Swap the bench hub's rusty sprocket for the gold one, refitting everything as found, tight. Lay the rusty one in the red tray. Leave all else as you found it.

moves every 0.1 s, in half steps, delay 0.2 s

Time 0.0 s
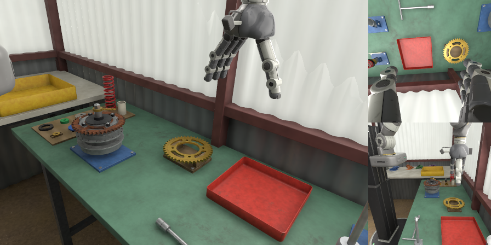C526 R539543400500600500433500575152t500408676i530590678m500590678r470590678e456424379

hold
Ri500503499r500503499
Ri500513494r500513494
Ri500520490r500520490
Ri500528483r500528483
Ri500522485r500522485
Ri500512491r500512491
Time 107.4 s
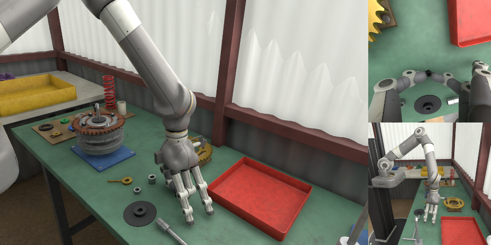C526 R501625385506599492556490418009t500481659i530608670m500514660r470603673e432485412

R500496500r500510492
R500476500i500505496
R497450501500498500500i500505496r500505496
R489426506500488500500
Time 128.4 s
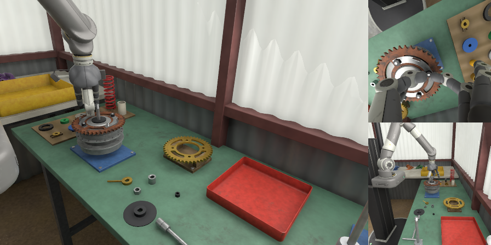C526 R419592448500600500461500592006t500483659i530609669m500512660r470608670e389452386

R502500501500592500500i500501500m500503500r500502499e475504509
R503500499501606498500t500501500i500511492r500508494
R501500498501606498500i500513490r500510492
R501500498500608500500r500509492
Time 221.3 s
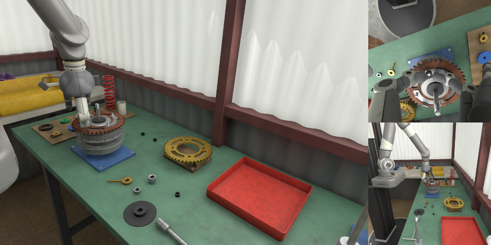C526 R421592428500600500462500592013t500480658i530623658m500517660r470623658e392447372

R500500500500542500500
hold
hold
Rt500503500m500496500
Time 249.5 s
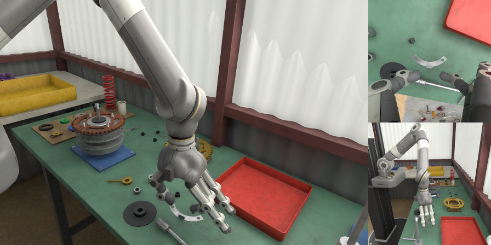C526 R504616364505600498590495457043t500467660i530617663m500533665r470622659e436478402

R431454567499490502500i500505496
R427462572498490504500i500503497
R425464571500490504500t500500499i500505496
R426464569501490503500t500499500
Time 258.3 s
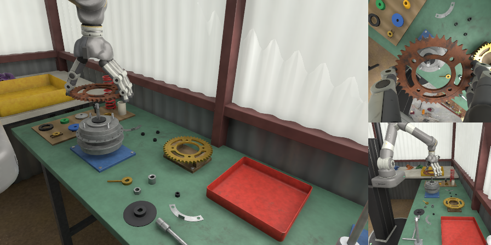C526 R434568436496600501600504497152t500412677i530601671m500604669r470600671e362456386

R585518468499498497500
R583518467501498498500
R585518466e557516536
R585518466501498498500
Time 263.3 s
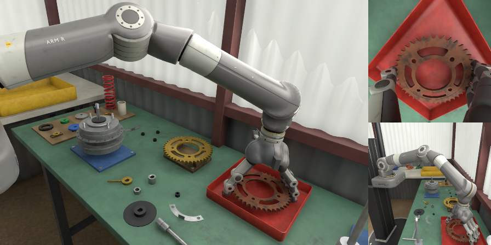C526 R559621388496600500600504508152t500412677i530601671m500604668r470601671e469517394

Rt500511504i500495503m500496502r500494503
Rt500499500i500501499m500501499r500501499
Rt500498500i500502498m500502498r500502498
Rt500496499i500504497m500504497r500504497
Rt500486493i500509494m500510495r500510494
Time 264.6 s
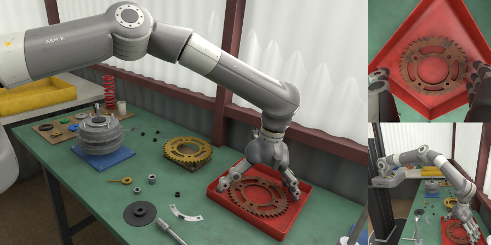C526 R558621388496600500600504508152t500393667i530606668m500608666r470606668e469517394

hold
hold
R500474500t500497498i500502498m500502498r500502498
R499446502
R493418506500506500500i500502499
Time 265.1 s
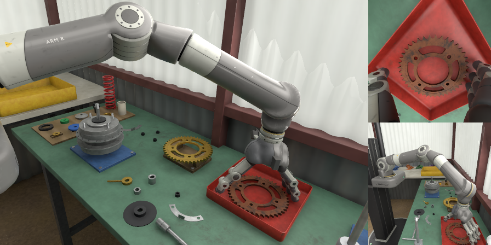C526 R558622388496600500600504508152t500392666i530606668m500606668r470606669e469517394

R484410513499512502500t500499499e474452511
R461424532499516502500e457450530
R438448552500520500500e442448547
R423470566500520500500e432454554
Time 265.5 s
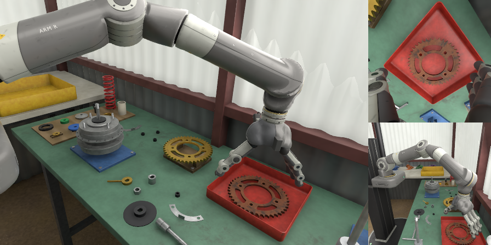C526 R557606390496600500600504503152t500390664i530608666m500608666r470608667e465508395

R420486569499518502500e429464553
R420494569499516502500e430472549
R417494570499516502500e429474547
R417494570499516502500e427478541
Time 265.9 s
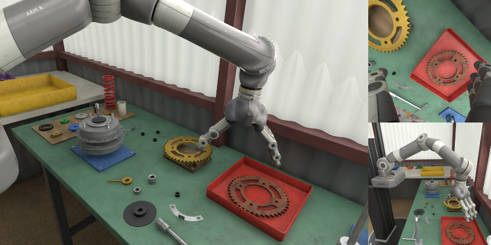C526 R541598403497600501599504488152t500390664i530608667m500608666r470608667e450497406

R417494570499516502500e428482539
R419494571499516502500
R420498569499518502500
R425520562499518502500
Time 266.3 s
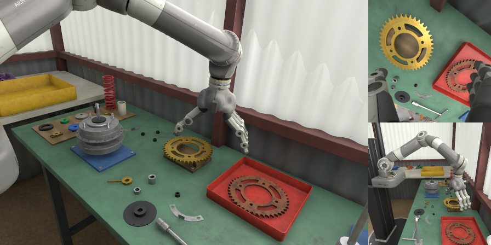C526 R525597416496600501597504477152t500390664i530608667m500608666r470608667e434492416

R437540554500518500500
R460552535500516500500e471530529
R482552517502512501500e493534523
R496532505502506501500e503520510
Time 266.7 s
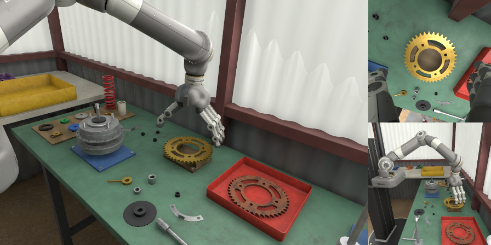C526 R507600432497600501592504462152t500390664i530608667m500608666r470608667e419491423

R500510500
R498500499500500500500
hold
R502502501t500495496i500505496m500505496r500505496
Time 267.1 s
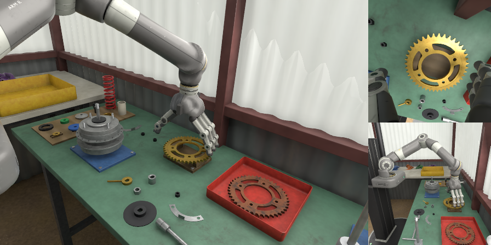C526 R504608435496600502590504457152t500390664i530608667m500608666r470608667e418496426

R504514502t500490491i500510493m500511493r500511493
R504528502t500491492m500510494
R504534502
R502530501
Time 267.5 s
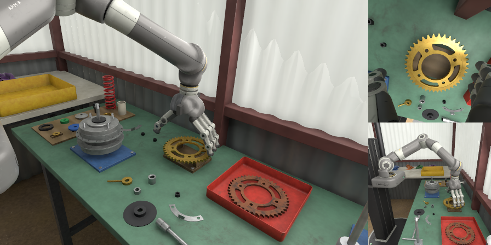C526 R504609435496600502590504457152t500387661i530613664m500612663r470612664e419497426

R500528500i500502499
R500526500
R500514500
hold
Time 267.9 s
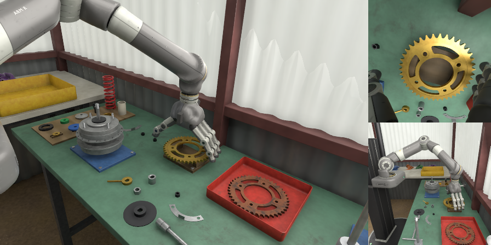C526 R505616435496600502590504457152t500381656i530617661m500618660r470618660e421501428

hold
hold
Rt500509509
Rt500515513
Rt500526519
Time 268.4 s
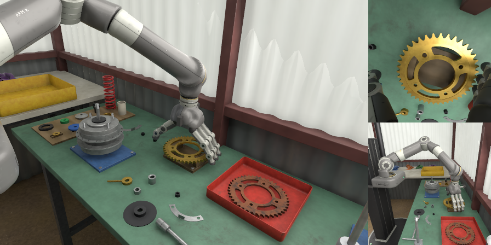C526 R505618435496600502590504457152t500381656i530619660m500618660r470618660e421502428

Rt500522512
Rt500515507
Rt500508502
Rt500505501
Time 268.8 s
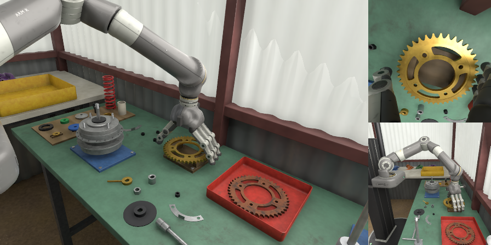C526 R505618435496600502590504457152t500401672i530619660m500618660r470618660e421502428

Rt500504501
Rt500504501
Rt500504501
Rt500504501
Rt500504501
Rt500490497i500495503m500495503r500495503
Rt500489498i500487509m500487509r500487509
Rm500487509r500487509
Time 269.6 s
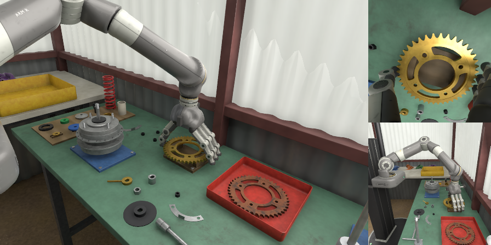C526 R505618435496600502590504457152t500414676i530619660m500618660r470618660e421502428

Rt500500502i500490507m500502499r500490507
Rt500502501i500489507m500505496r500497502
Rt500501501i500496502m500500499r500498501
Rt500508503i500493503m500487507r500493503
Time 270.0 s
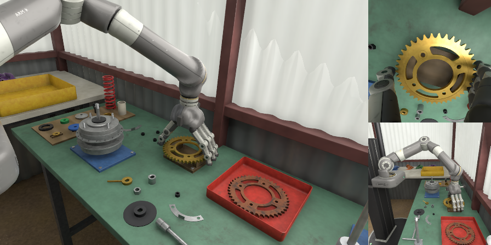C526 R505618435497600502590504457152t500404674i530607668m500610666r470606668e421501428

Rt500524508i500485507m500479512r500485507
Rt500542509i500477509m500474512r500477509
Rt500545508i500476509m500475510r500476509
Rm500476510r500477509
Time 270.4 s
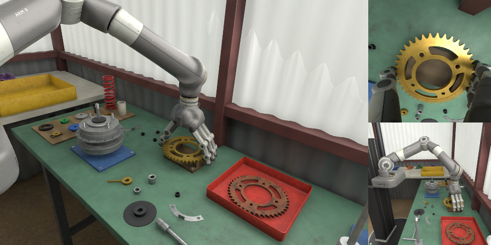C526 R505618435497600502590504456152t500410677i530603670m500606668r470603670e421501428

Ri500477509r500477509
hold
Rm500478510
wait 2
R500502500
R500500500
R500496500
R500492500
R500486500
R502484501
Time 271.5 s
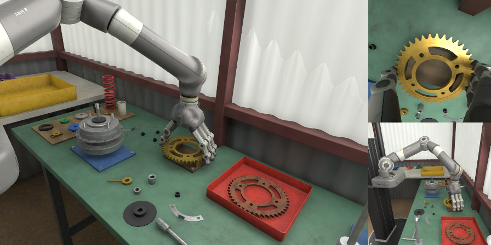C526 R505617435497600502590504457152t500412677i530601671m500604669r470601671e421501428

R503488499
R501490498t500543508i500477509m500479509r500477509
hold
hold
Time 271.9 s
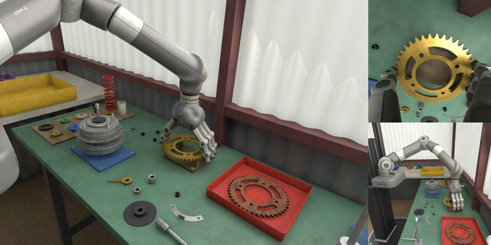C526 R505615435496600502590504457152t500412677i530601671m500604669r470601671e421500427

R500484500
R500470500
R500460500
R498456499500498500500
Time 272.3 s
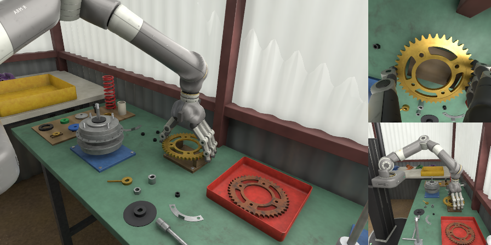C526 R505613435496600502590504457152t500412677i530601671m500604669r470601671e421499427

R496444500500494500500m500480508e486474492
R492430499500488500500
R478420502500482500500
R462416502500478500500
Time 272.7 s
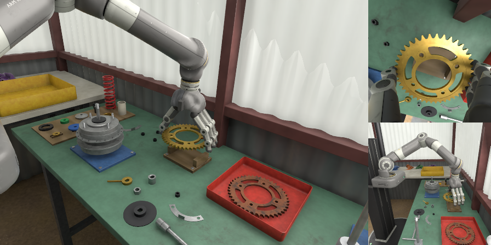C526 R505603435496600502591504460152t500412677i530601671m500604669r470601671e418494425

R445424501499478502500
R432436502497478501500
R423448503498478499500t500544507i500476509m500482508r500477509e432450472
R415456502500478500500e430452469
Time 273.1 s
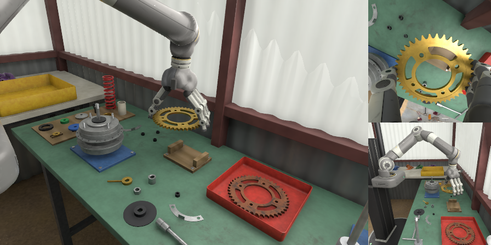C526 R495586435496600501597504475152t500412677i530601671m500604669r470601671e410481419

R410462502499478502500
R412464503499478502500
R414464504499478502500
R412462505497478501500
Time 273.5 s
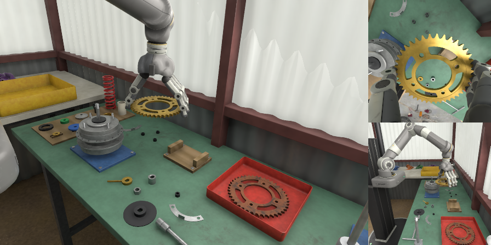C526 R477577436496600501600504492152t500412677i530601671m500604669r470601671e394470412

R412462505497478501500
R412464503499480502500
R412464503499480502500e453468435
R412466503499478502500
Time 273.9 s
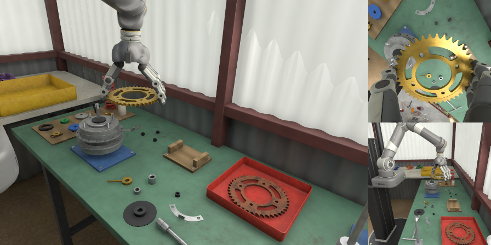C526 R457570437496600500600504509152t500412677i530601671m500604669r470601671e381460399

R410476504499478502500
R412494505500478500500
R428528503500482500500
R447558502497488501500m500483507r500476509
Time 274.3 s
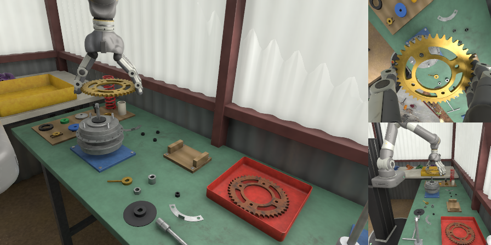C526 R438564437496600499597504525152t500412677i530601671m500604669r470601671e372453384

R473576502497494501500e486522544
R491578501e493526553
R501566498e501524546
R503550499e503520536
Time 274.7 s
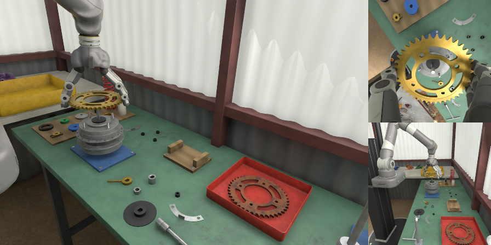C526 R428578438496600498594505533152t500412677i530601671m500604669r470601671e368454385

R500536500e503514525
R500528500e501510518
R501514498e501506509
hold
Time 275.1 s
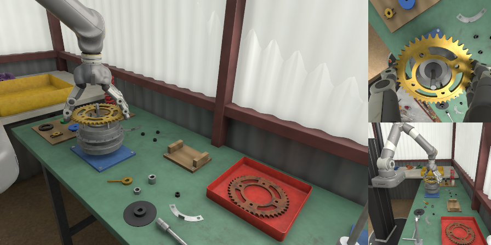C526 R428590438496600498594505533152t500412677i530601671m500604669r470601671e368459394

hold
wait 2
R500498500t500544507i500475509m500484507r500475509
R500502500
R501506498
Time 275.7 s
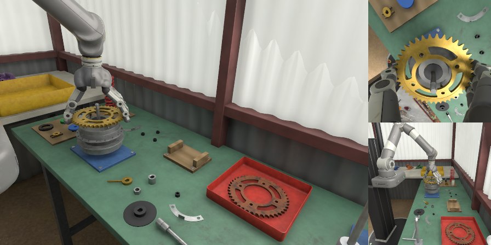C526 R428591438496600498594505533152t500412677i530601671m500604669r470601671e368460395

hold
hold
hold
R500502500
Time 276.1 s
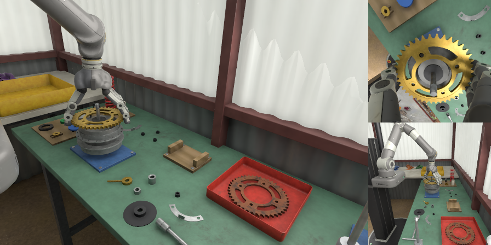C526 R428592438496600498594505532152t500412677i530601671m500604669r470601671e368460396

R500510500
R500512500
R500508500m500485507
R500506500
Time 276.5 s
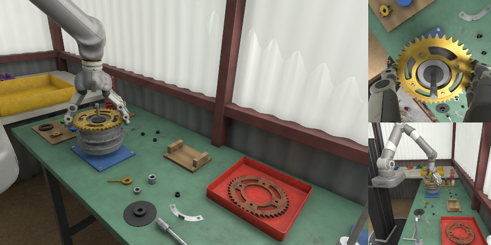C526 R428594438496600498594505533152t500412677i530601671m500604669r470601671e368461397

R500504500
R500502500
R501500498
hold
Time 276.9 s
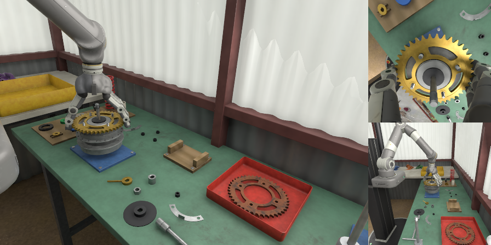C526 R428596438496600498594505533152t500412677i530601671m500604669r470601671e368462399

R500498500
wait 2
R501502498t500533507i500481508m500490505r500481508
Rt500511504i500494503m500497502r500494503
R498500499t500499500i500501499m500501499r500501499
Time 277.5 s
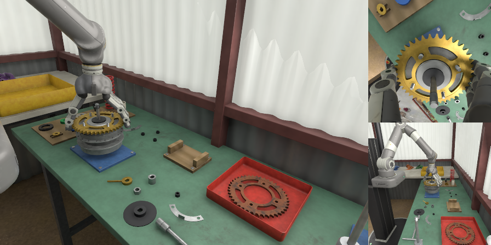C526 R428597438496600498594504533152t500412677i530601671m500604669r470601671e368462399

Rt500498500i500502498m500502498r500502498
Rt500498500i500503498m500503498r500503498
Rt500498499i500504497m500504497r500504497
R501500498500498500500t500479485i500515491m500511493r500514491
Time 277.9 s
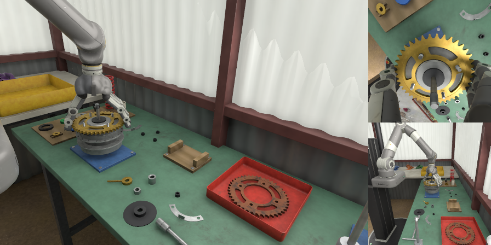C526 R428597438496600498594504533152t500409676i530603669m500607667r470603669e368462399

Rt500475481i500513492m500510494r500513492
Rt500480486i500507495r500508495
Rt500492494i500498500m500501499r500499500
Rt500499500i500495503m500497502r500496503
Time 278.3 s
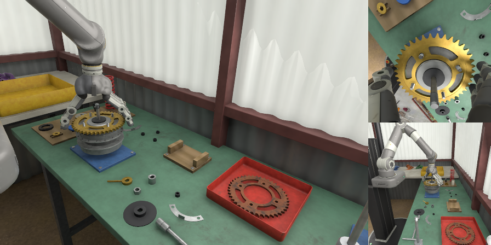C526 R428597438496600498594504533152t500395667i530615662m500616662r470614662e369462399

Ri500497502m500495503r500496502
Rm500495503
R500490500m500496502
R500472500
R500452500501500498500
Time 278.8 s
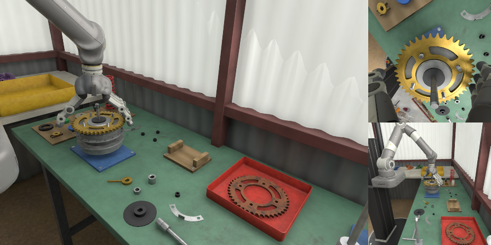C526 R428597438496600498594504533152t500387661i530612664m500614663r470612664e369462399

R500436500502500496500e487474452
R500428500e487474447
R500426500501500498500e492474445
R500434500501500498500
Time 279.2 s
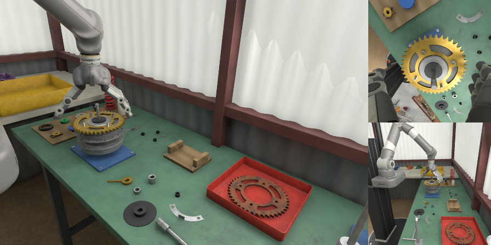C526 R428587438498600499594502533152t500387662i530611664m500611664r470611664e367457391

R500448500499500497500
R500466500499500497500
R499486502
hold
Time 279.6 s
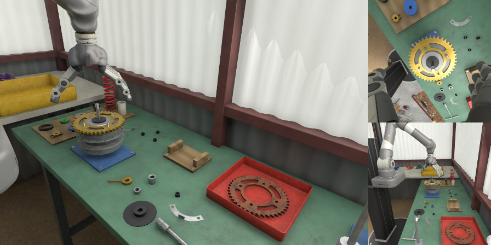C526 R428573438500600500594500533152t500387662i530611664m500611664r470611664e366452380

hold
hold
Rt500501501i500501500m500499501r500501500
Rt500506505i500504498m500494505r500504499
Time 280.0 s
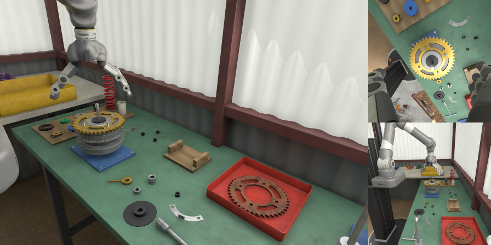C526 R428571438500600500594500533152t500387662i530611664m500611664r470611664e366452379

Rt500513509i500505498m500487509r500509496
Rt500517512i500511494m500483512r500510495
Rt500516510i500508495m500485509r500505498
Ri500505497m500490506r500503498
Ri500502498r500503498
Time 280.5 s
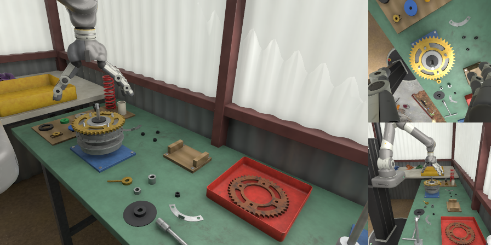C526 R428571438500600500594500533152t500397669i530619661m500600672r470620660e366452379

hold
hold
R507480492500506500500t500509500m500491500
R518466482500512500500t500512500m500488500
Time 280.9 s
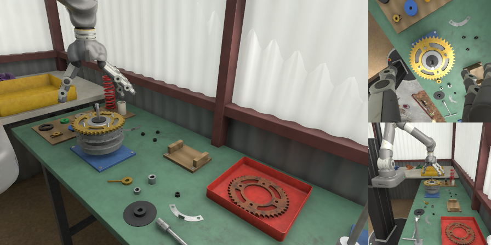C526 R428571438500600500594500533152t500407676i530624657m500591678r470625657e366452379

R540484460500516500500t500512500m500489500
R560512443500518500500t500509499m500490499
R570528436500518500500t500508500m500489500
R569534433500518500500t500507500m500489500
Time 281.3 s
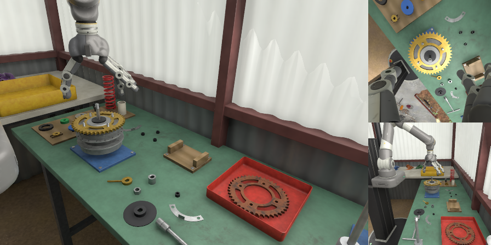C526 R432567433500600500597500526137t500418676i530624657m500579679r470625657e367451376

R569534433500518500500t500506500m500488500
R571534432498518499500t500507500m500489500
R571534432499518497500t500507500m500489500e539510536
R569534433501518498500t500508500m500488500e543512537
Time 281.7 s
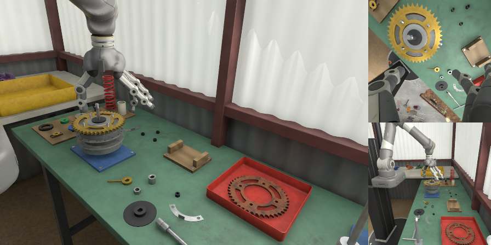C526 R448574419499600500599501512115t500427676i530624657m500565678r470625657e376450379

R568534435501516498500t500509500m500488500
R570534434498516499500t500509499m500488495
R571534432498518499500t500509500m500488489
R569534433501518498500t500509500m500487483
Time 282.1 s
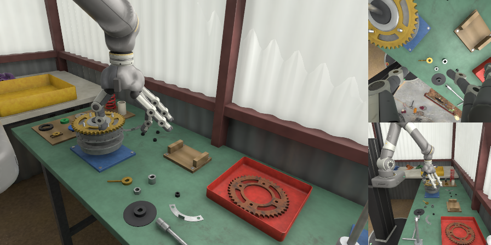C526 R463582404499600500600501498093t500435676i530624657m500551678r470625657e387453387

R569534431501518498500t500510500m500489487
R569534431501518498500t500510499m500490493e575532529
R570534434501518498500t500511492m500490498
R569534433499518497500t500512487m500494499
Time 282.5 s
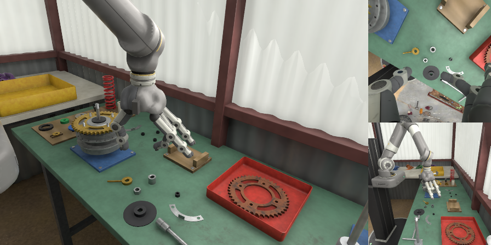C526 R479590389499600500599501485066t500445676i530624657m500534662r470625657e404458394

R569534433499518497500t500512483m500494499
R567540437501518498500t500512488
R557554446501518498500t500509494m500497500
R543568457499520497500t500507498
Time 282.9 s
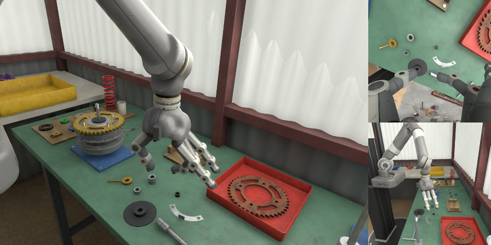C526 R494598374499600500596501471041t500461664i530624657m500525660r470625657e422466398

R526566474499516497500t500505500e555550514
R511552489501512498500t500505501
R503528499t500504500i500500501m500498499
Rt500507498i500498502m500491496r500497503
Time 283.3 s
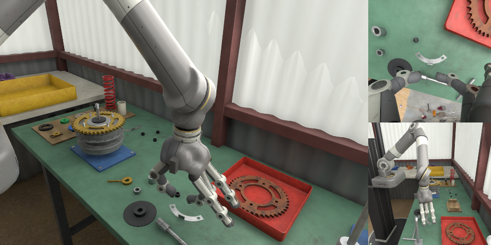C526 R504611364499600500591501458029t500470657i530624657m500523660r470625657e439477399

R497500501t500501499i500500501m500498499r500499500
Rt500505498i500495504m500493497r500497502
R500502500t500500501i500501499m500505502r500502498
R500514500498502499500
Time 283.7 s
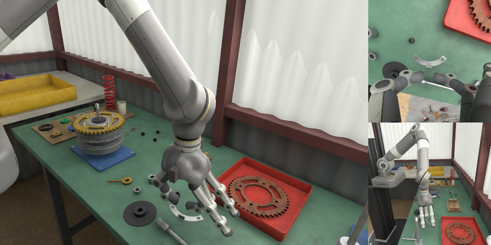C526 R504615364500600501590500456018t500476657i530623658m500517658r470623658e441480400

R499528502
R499532502t500499501
R500530500
R498524499
